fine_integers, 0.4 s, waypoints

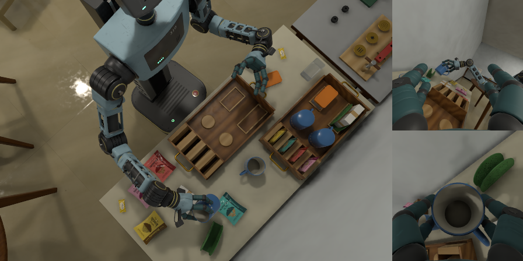R 587 -383 955, 79 20 -58, -28 -73 -62, 68, tips 19 -41 131, 19 43 131, -19 43 131, -19 -41 131. L 424 97 1056, 29 -93 24, -88 -16 45, 100, tips 19 58 131, 19 -58 131, -19 -58 131, -19 58 131. Base. Camera 483 -275 2021, -10 11 -99, 78 62 -1
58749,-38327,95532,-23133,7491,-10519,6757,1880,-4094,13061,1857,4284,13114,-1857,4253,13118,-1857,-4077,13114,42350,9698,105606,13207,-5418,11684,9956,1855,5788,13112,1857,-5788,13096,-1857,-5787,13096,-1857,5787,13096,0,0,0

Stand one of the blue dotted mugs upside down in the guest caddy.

54832,-22501,98265,-18131,6874,-8929,5272,1867,-2633,12987,1857,2187,12901,-1857,2242,12906,-1857,-2285,12912,48648,4729,101533,12842,-741,8902,9945,1855,5789,13066,1857,-5811,13071,-1857,-5811,13070,-1857,5811,13070,0,0,0
